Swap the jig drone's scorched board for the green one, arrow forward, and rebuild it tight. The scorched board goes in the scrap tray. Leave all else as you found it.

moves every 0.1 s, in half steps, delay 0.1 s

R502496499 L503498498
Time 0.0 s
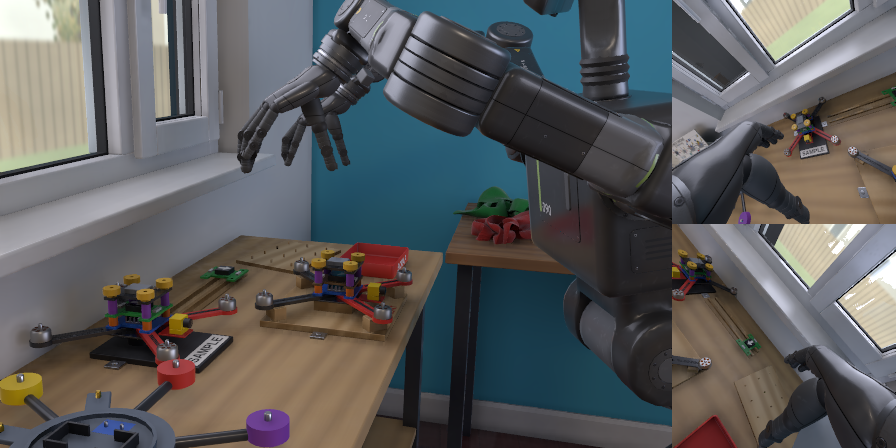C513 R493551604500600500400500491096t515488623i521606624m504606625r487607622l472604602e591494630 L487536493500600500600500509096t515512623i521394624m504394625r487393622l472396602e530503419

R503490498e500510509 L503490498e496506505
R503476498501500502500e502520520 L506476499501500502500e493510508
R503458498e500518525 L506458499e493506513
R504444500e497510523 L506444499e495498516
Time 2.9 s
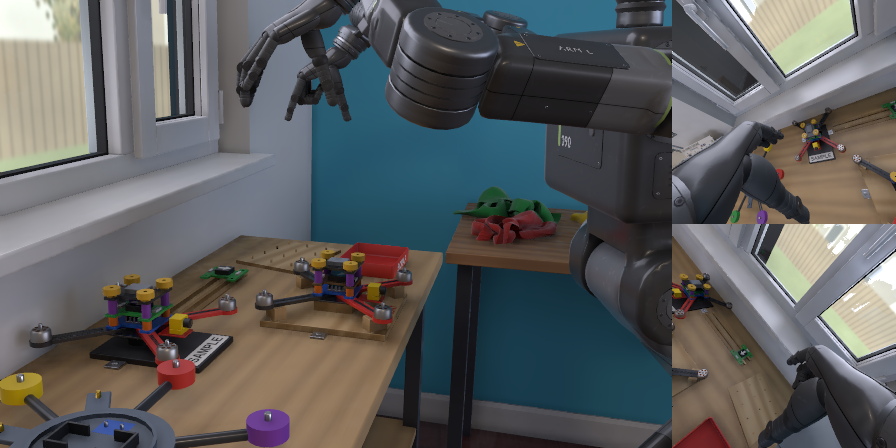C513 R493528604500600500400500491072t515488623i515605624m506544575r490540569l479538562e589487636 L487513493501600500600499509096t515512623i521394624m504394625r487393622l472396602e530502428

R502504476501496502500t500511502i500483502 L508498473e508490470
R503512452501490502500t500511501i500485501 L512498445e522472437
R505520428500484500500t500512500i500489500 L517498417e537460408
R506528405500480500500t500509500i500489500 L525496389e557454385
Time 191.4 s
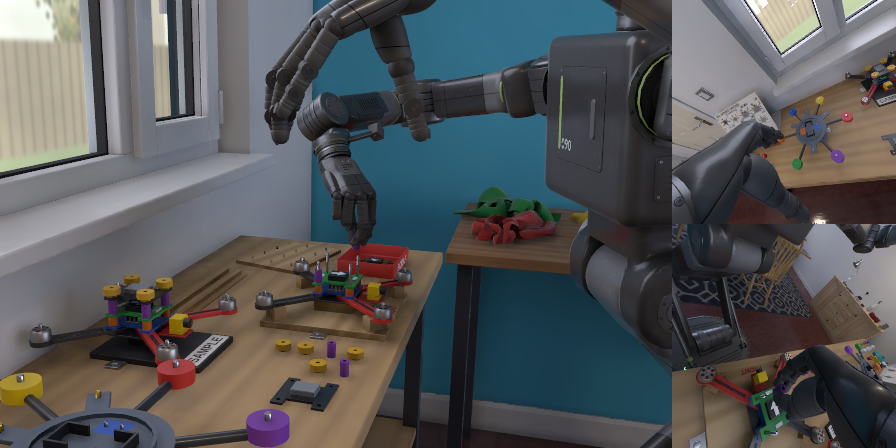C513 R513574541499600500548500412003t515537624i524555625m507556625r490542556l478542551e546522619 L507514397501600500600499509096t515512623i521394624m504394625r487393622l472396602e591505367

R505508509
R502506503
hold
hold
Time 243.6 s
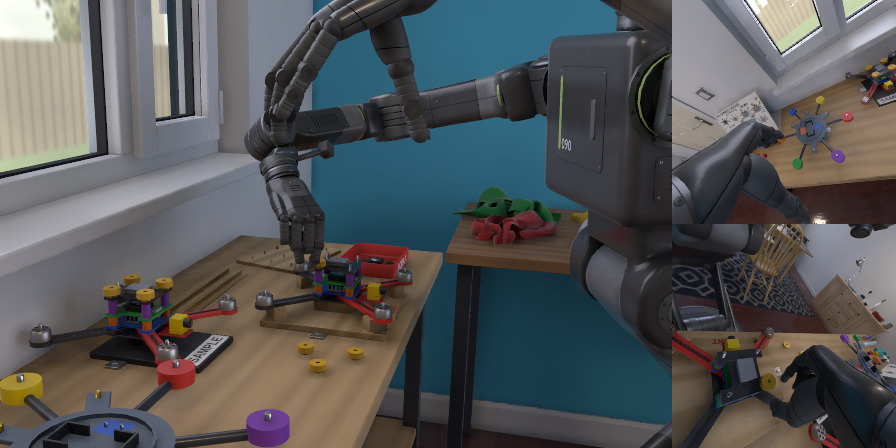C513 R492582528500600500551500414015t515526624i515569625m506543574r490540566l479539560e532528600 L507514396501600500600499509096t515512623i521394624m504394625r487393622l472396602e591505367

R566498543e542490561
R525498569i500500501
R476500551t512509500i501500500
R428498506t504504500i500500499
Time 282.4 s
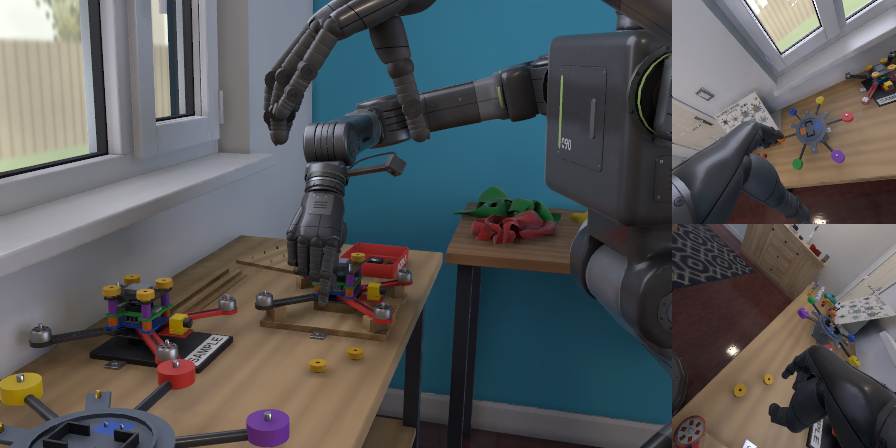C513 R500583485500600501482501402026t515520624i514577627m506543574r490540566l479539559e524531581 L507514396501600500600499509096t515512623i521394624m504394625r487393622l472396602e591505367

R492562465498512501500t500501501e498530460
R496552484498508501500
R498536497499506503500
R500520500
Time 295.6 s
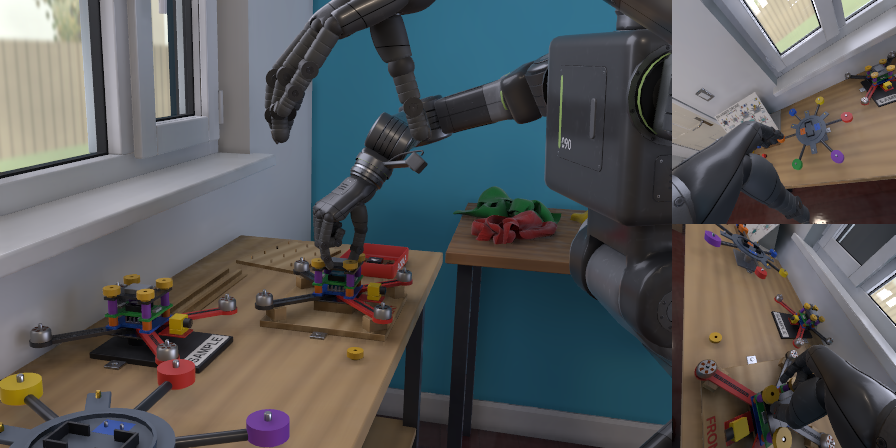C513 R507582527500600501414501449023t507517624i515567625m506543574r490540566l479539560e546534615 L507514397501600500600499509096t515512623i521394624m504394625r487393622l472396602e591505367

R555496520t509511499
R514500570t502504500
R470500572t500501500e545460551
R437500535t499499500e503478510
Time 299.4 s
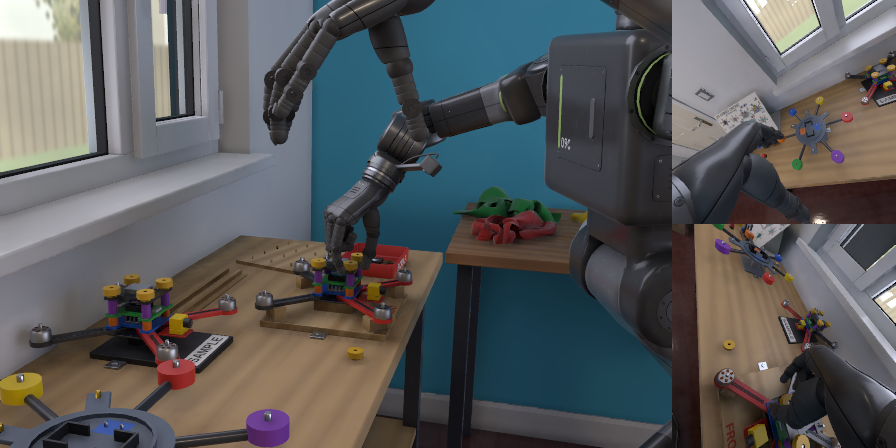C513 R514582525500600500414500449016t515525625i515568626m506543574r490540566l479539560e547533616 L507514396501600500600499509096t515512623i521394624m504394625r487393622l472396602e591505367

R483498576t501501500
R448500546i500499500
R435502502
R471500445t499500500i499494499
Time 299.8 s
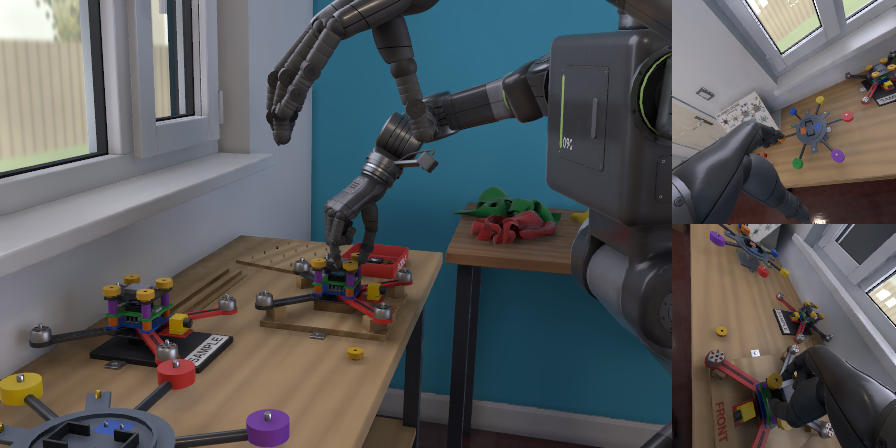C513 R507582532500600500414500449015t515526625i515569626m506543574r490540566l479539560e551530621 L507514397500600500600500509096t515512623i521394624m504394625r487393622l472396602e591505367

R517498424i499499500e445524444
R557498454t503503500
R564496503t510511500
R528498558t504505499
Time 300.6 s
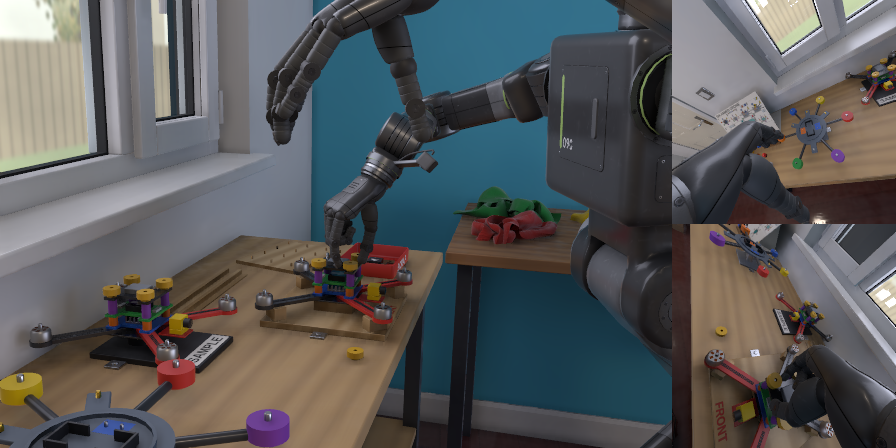C513 R507582532500600500414500449015t515526625i515569626m506543574r490540566l479539560e551530621 L507514397500600500600500509096t515512623i521394624m504394625r487393622l472396602e591505367

R518498423e445526444
R556498452i500501500e479516475
R563496501t509510499i500501500e518500515
R529498559e553478553
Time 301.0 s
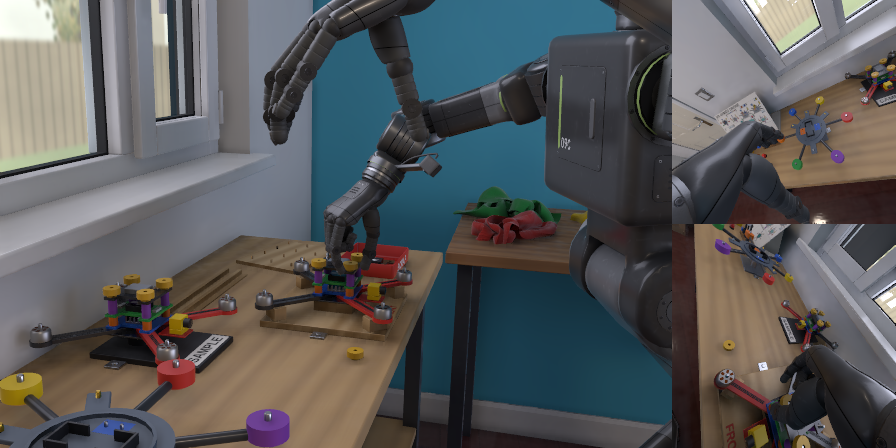C513 R513582524500600500414500449016t515524624i515568625m506543574r490540566l479539560e547533616 L507514396501600501600499509096t515512623i521394624m504394625r487393622l472396602e591505367

R484500578t501501500e556466558
R446498547
R435502502t499500500i499490499
R471498445t499500500i499494499
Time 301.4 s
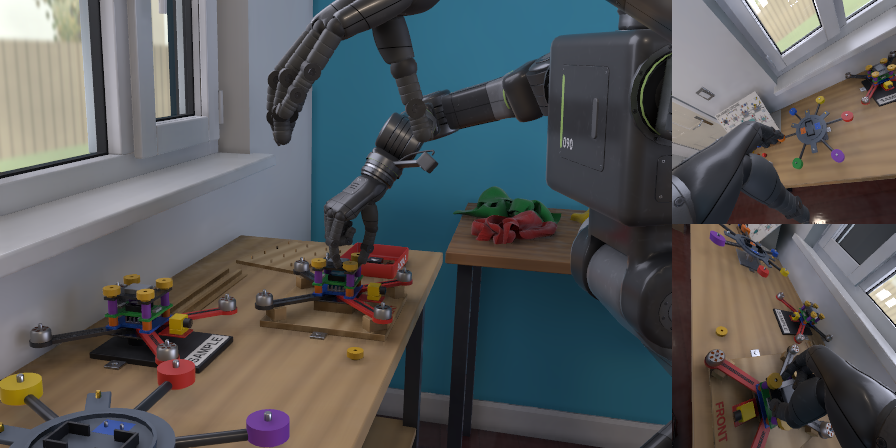C513 R509582533500600500414500449016t516525624i515571625m506543574r490540566l479539560e553529622 L508514397500600500600500509096t515512623i521394624m504394625r487393622l472396602e591505367

R517498424i499498500
R557496454t503503500
R565496502t509511500
R528500558
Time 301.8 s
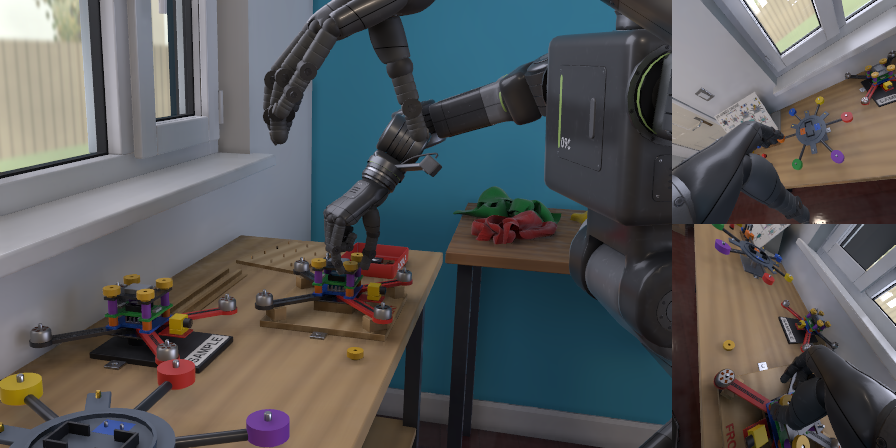C513 R514582524500600500414500449016t515525624i515568625m506543574r490540566l479539560e547534616 L507514396501600500600499509096t515512623i521394624m504394625r487393622l472396602e591505367

R484500578t500501500
R446500547e517474522
R436502504e475492484
R471498445i500495499e445516451
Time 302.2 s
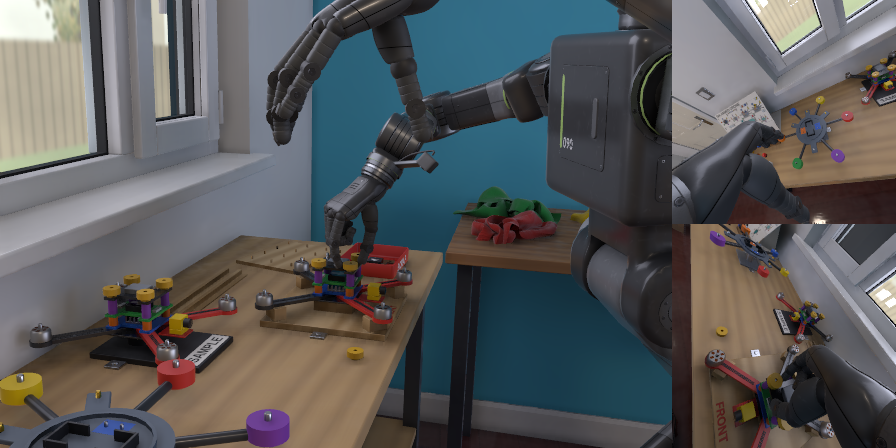C513 R507582532500600500414500449015t515526624i515569626m506543574r490540566l479539560e551530621 L507514397500600500600500509096t515512623i521394624m504394625r487393622l472396602e591505367

R513498421i500499500e444530442
R526496437e464524456
R517496465t510511499e483512478
hold
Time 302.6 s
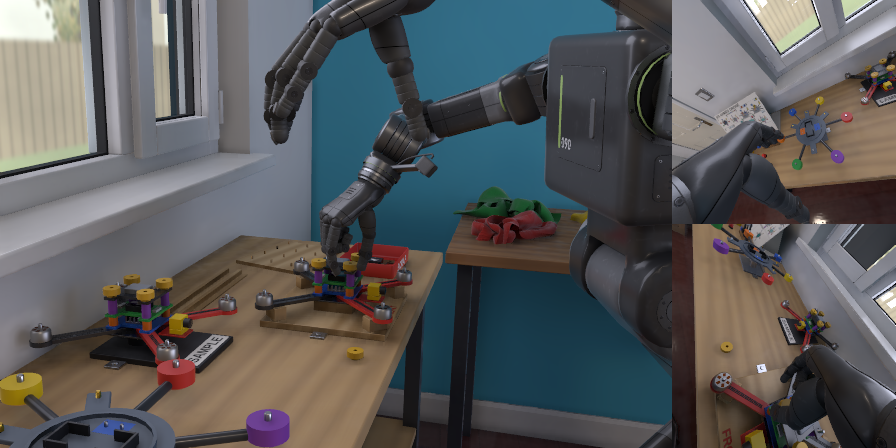C513 R509581521500600500414500449017t514524624i515569626m506543574r490540566l479539560e544534612 L507514397500600500600500509096t515512623i521394624m504394625r487393622l472396602e591505367

Rt501502500
hold
R516498512t499499501
R543498526t499499500
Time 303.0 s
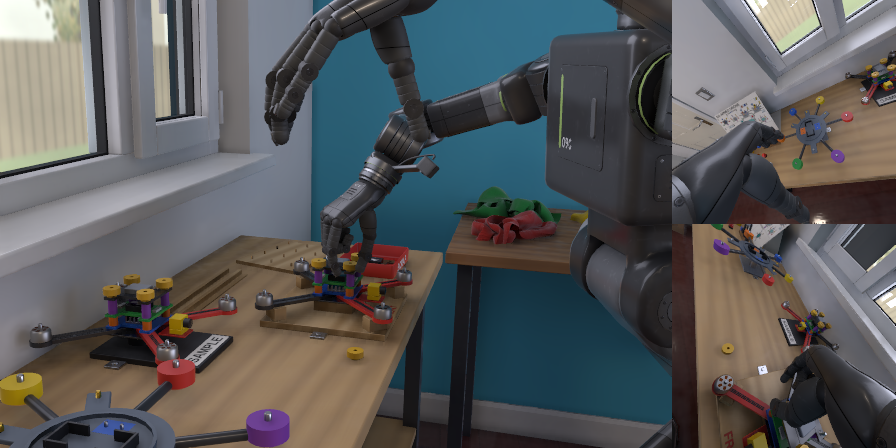C513 R510582522500600500414500449015t515526625i515569626m506543574r490540566l479539560e544534613 L507514397501600500600499509096t515512623i521394624m504394625r487393622l472396602e591505367

R540498551
R505500578
R463500565
R432502527
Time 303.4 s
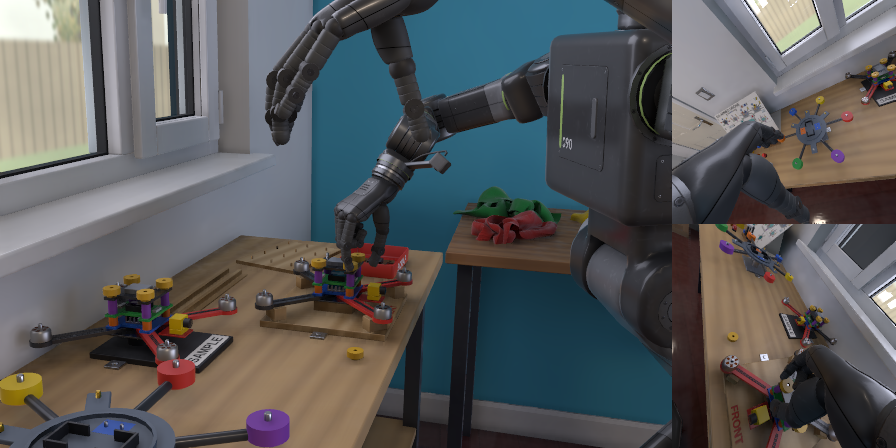C513 R514581530500600499415499448020t515525624i517578627m506543574r490540566l479539560e551531620 L508514396500600501600499509096t515512623i521394624m504394625r487393622l472396602e591505367

R452500488499502498500i499490498
R499498473i500497499
R529498482i500499500
R527498491
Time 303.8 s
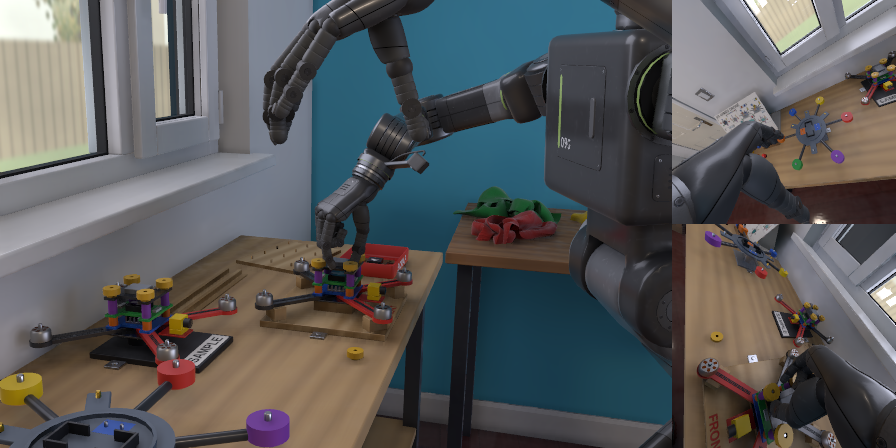C513 R508582530500600500414500449015t514525624i515568625m506543574r490540566l479539560e550531619 L507514397501600500600499509096t515512623i521394624m504394625r487393622l472396602e591505367

hold
hold
hold
hold
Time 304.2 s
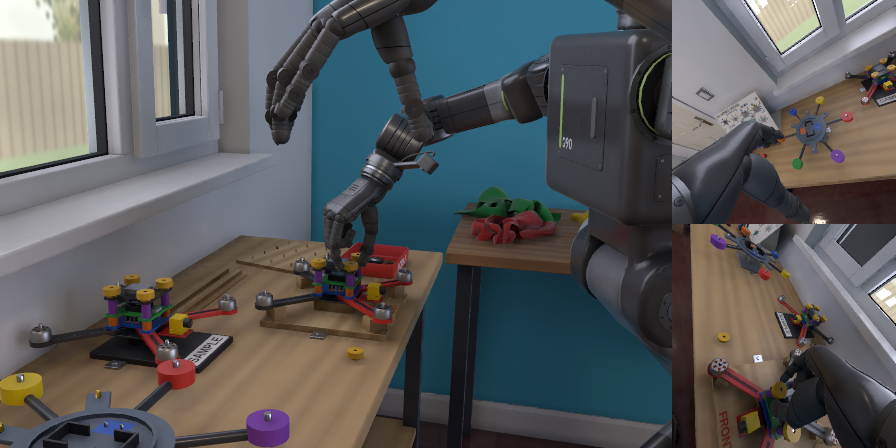C513 R510582529500600500414500449016t514525624i515568626m506543574r490540566l479539560e550532619 L507514397500600500600499509096t515512623i521394624m504394625r487393622l472396602e591505367

hold
R500498500
R499498498
hold
hold
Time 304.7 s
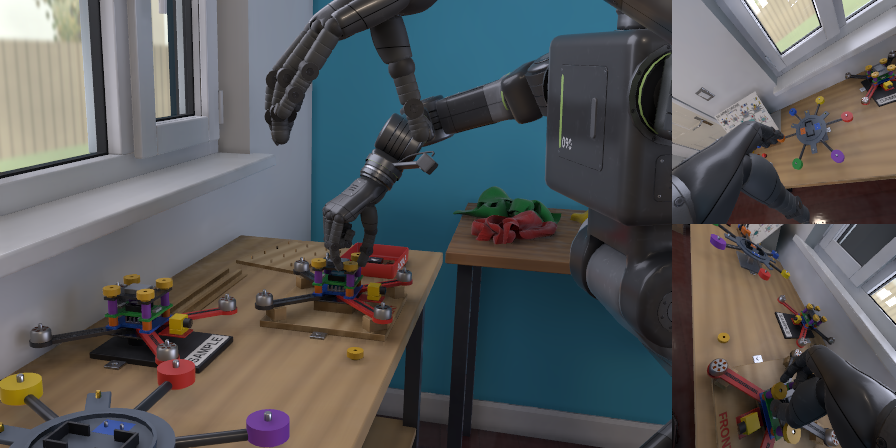C513 R510582529500600500414500449016t514525624i515568626m506543574r490540566l479539560e550532619 L507514397501600500600499509096t515512623i521394624m504394625r487393622l472396602e591505367

hold
Rt500505500i500494500
hold
Rt500505500i500494500
Rt501504499i501495499
Rt502514496i503485495m500500498r500501498l500500498
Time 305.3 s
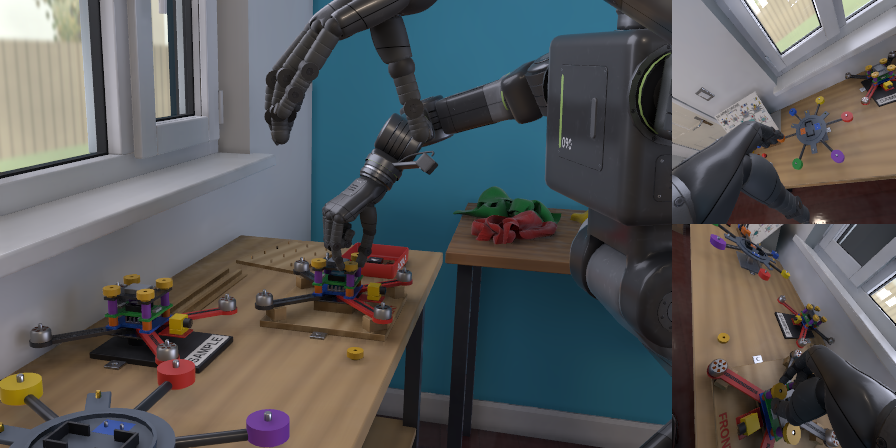C513 R510582529500600500414500449010t515528625i515564626m506543574r490540566l479539560e550532619 L507514397501600500600499509096t515512623i521394624m504394625r487393622l472396602e591505367

Rt502523492i504477491m500500497r500500497
R501500502500510500500t502525491i504475490m500500497r500500497l501500497e494498497
R501498502500528500500t502526491i504475490m500500497r500500497
R501498502500542500500m500500497r500500497l501501497
R500498500500548500500m500500497r500500497
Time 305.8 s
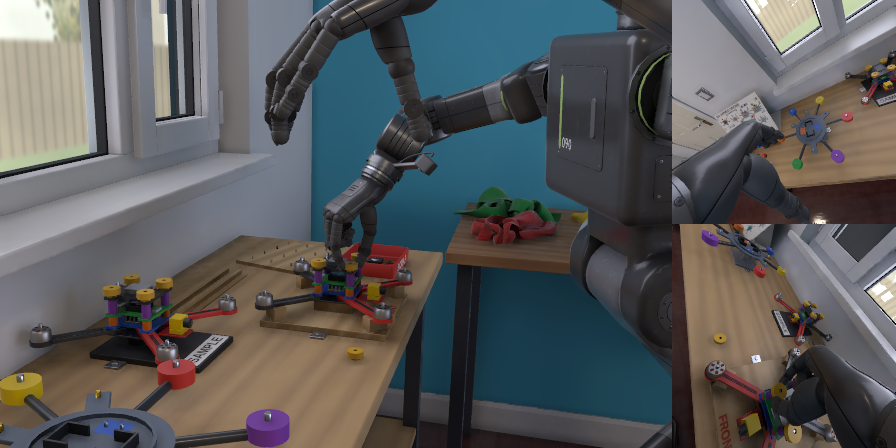C513 R510582529500600500408500460008t514530624i515562625m506544570r490540562l479539557e548533616 L507514397501600500600499509096t515512623i521394624m504394625r487393622l472396602e591505367

R501498502500548500500m500500497r500500497l500500498
R501498502500548500500m500500497r500501497l500500498
R501498502500548500500
R501498502500548500500t509525491m500500497r500501498l500501498
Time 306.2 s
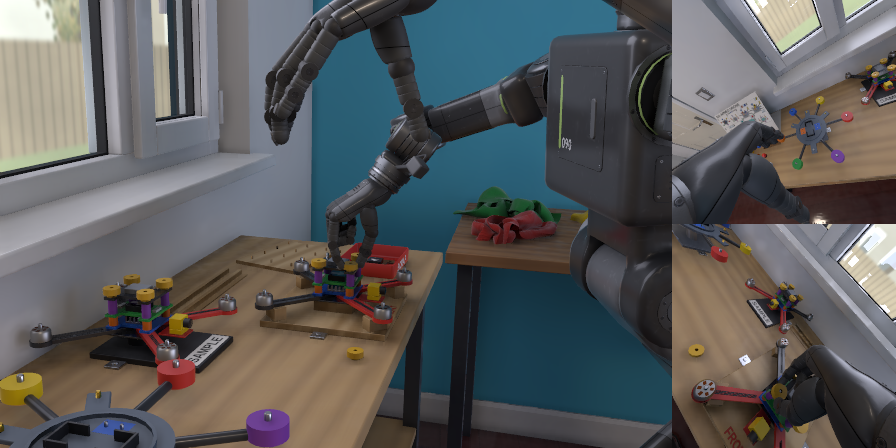C513 R510582529500600499401500488007t511530624i516562625m506544567r490540559l479539554e544537611 L507514396501600500600499509096t515512623i521394624m504394625r487393622l472396602e591505367

R501498502502548499500e472520454
R501498502502548499500
R503498501502542499500t512525491i503477490m500501498r500501499l500501499
R501498502500488500500
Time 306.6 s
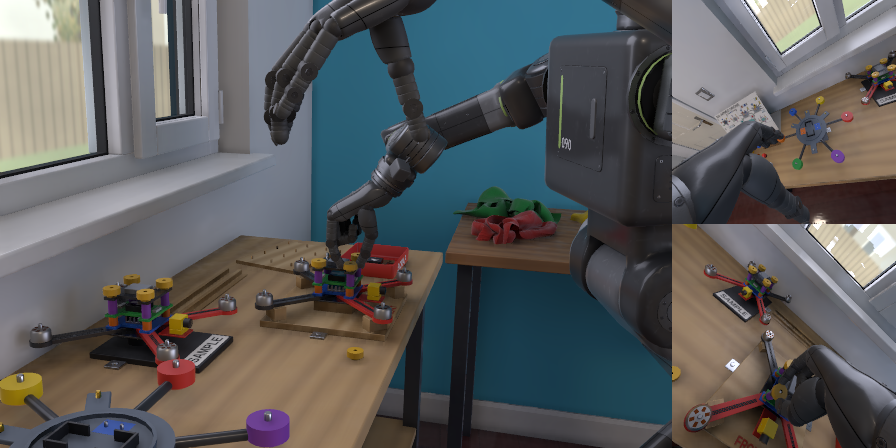C513 R509582529500600499403500524007t509530624i516561625m506544564r490541557l478541552e538543601 L507514396501600500600499509096t515512623i521394624m504394625r487393622l472396602e591505367

Rt513526491r499501499l500501499
R502498503498482501500
hold
hold
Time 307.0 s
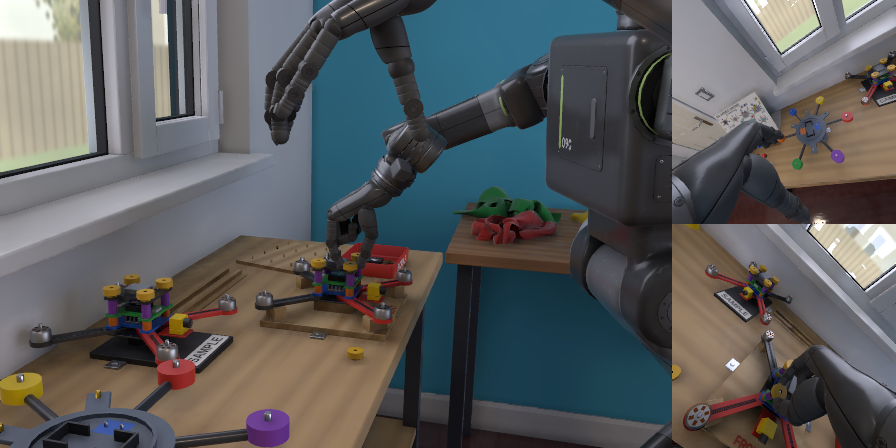C513 R509582529500600499401500515008t513529624i516561625m506545562r490542556l478542551e540541604 L507514397501600500600499509096t515512623i521394624m504394625r487393622l472396602e591505367

R500498500500498500500t507518495i502485495r500501500
Rt501504499i500496499r500501500
Rt500499500i500501500r500499500
R501496502500502500500t500499500i500501500r500499500
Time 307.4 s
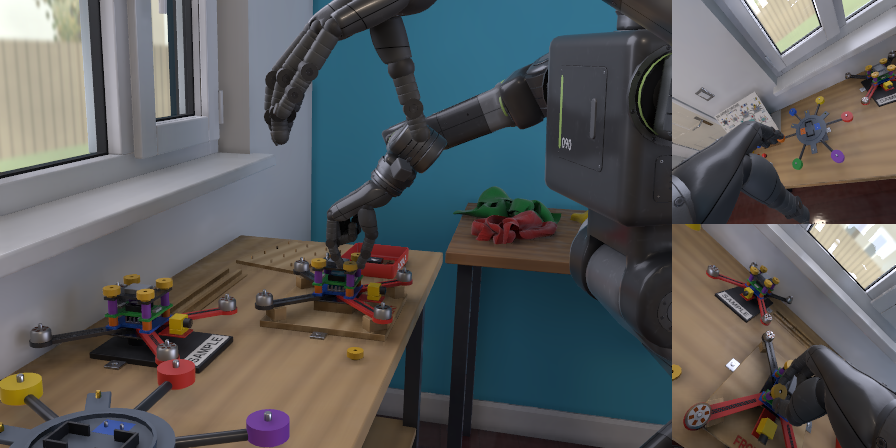C513 R509582529500600499401500514010t512528624i516562625m506545562r490543556l478542551e540541604 L507514397501600500600499509096t515512623i521394624m504394625r487393622l472396602e591505367

R501482502t501499500i500502500
R502466499502496499500t501498500i500502500
R502460483503478501500t501494500i500506500m500500502r500499502l500499501
R503466461500460500500t502493500i500509500m500499507r500499506l501497503
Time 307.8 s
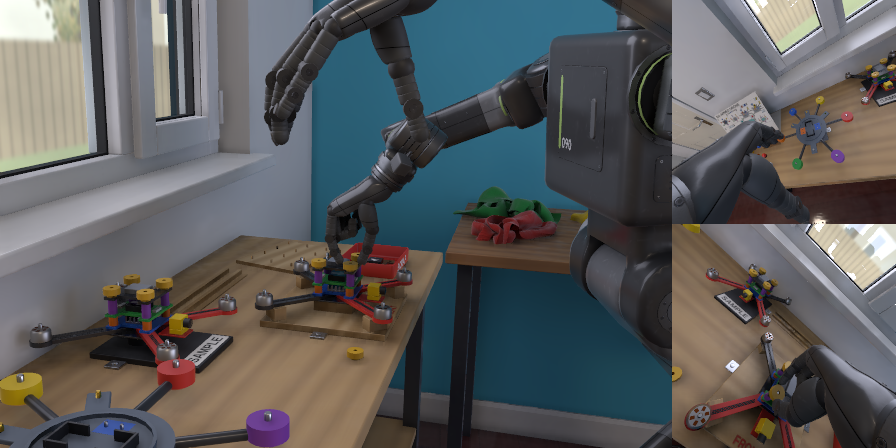C513 R510577528500600500401500513014t513526624i516565626m506545562r490542556l478542551e539539604 L507514396501600500600499509096t515512623i521394624m504394625r487393622l472396602e591505367

R505486435500440500500i499507500m500499509l501498505e484482488
R504502417500428500500m500499507e481488483
R505518407500422500500m500500505r500500502l500500502e481498474
R505524407497420499500t501500500m500500502r500500502l500500502e482502471
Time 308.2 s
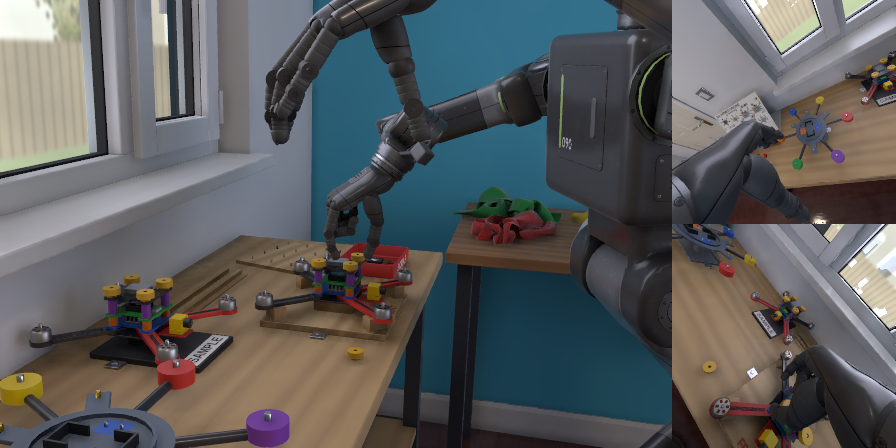C513 R510575517500600501403500478023t514520624i515573626m506543571r490541562l479539555e536537601 L507514397500600500600499509096t515512623i521394624m504394625r487393622l472396602e591505367

R505528407497418499500m500500502r500500502e482502469
R504534413498420501500r500500502l501500502e480500465
R505548424498422501500r500500502
R504560438497426499500l500500502
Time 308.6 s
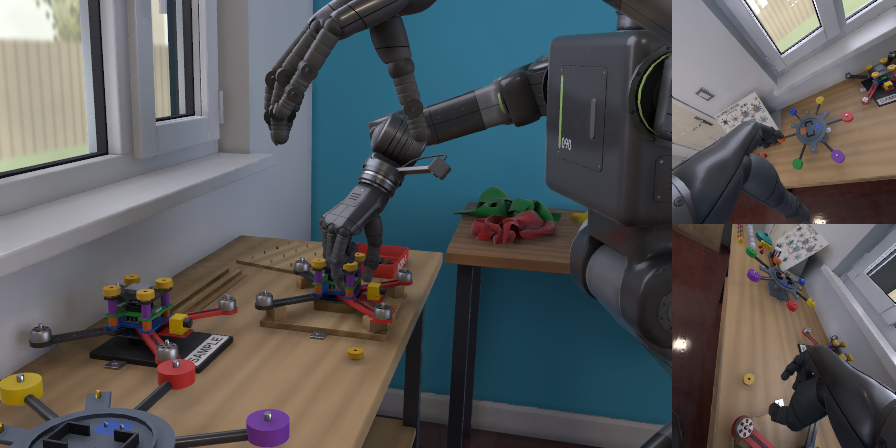C513 R511581499500600501428501430023t515520624i515573626m506543574r490541564l478539558e532537595 L507514396500600500600499509096t515512623i521394624m504394625r487393622l472396602e591505367

R502562460497436499500
R502556478497448499500l500500501
R502544495498466501500
R502526499498480501500
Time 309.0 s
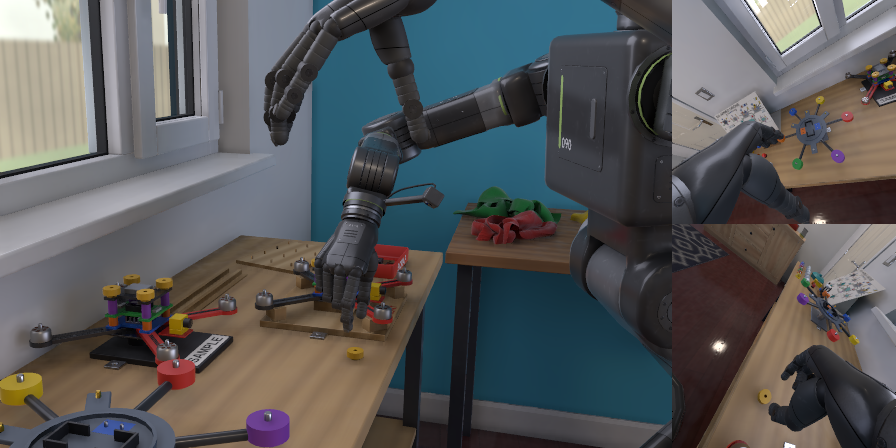C513 R511594489500600500469501405023t515520624i515573626m506543574r490541566l478539559e530539589 L507514396501600500600499509096t515512623i521394624m504394625r487393622l472396602e591505367

R503514501
R503506501
R502502503
hold
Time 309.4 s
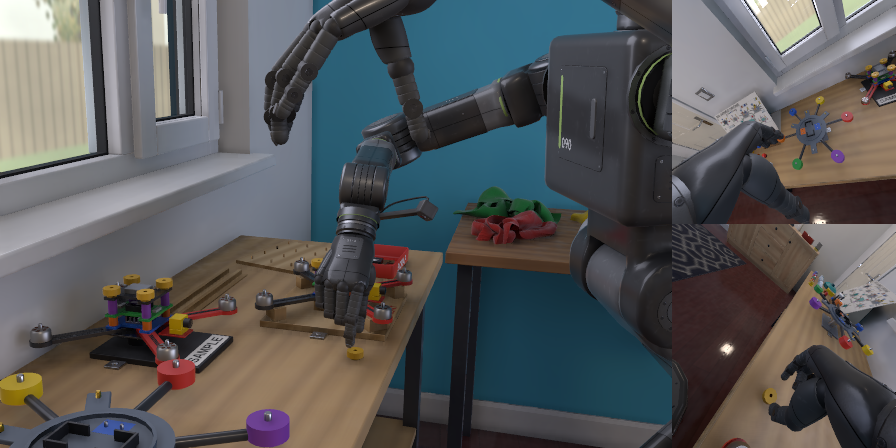C513 R511597489500600500474500403023t515520624i515573626m506543574r490541566l478539559e530539589 L507514397501600500600499509096t515512623i521394624m504394625r487393622l472396602e591505367

hold
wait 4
R504498502
hold
hold
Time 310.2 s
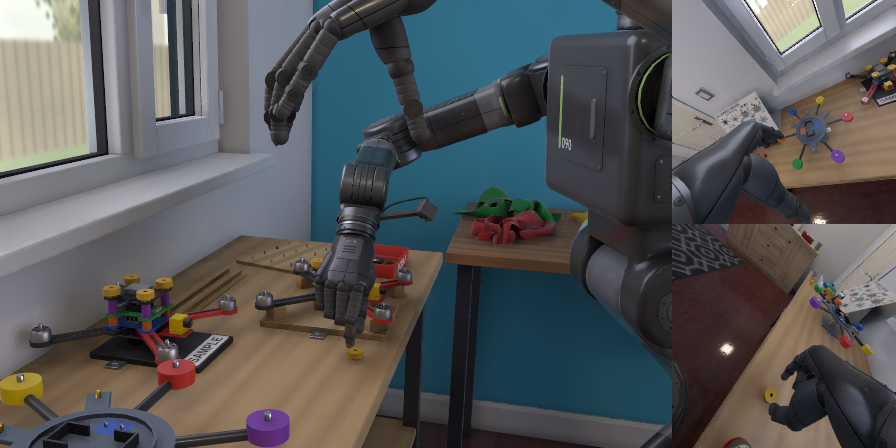C513 R511597489500600500474500403023t515520624i515573626m506543574r490541566l478539559e530539589 L507514396501600500600499509096t515512623i521394624m504394625r487393622l472396602e591505367

hold
R502504503t500503500i500497500
R503512505t501511498i501489498m500500498r500500499l501500499
R503522505t500504499i500496499m500501500r500499500l501500500
R503526505t500498500i500502500m500500501
